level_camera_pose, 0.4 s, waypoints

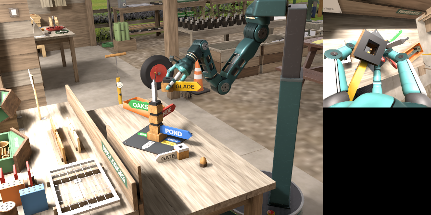R 18 528 1631, -64 76 11, 16 0 99, 45, tips 0 -60 155, 14 8 154, -14 8 154. Base. Camera 892, -2 38 93, 100 5 0
R505632658436576511516500599045t500500500i500500500m500500500 B500500500

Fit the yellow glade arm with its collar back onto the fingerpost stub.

R489620683444576534551500586031t500533496i483490490m516490491
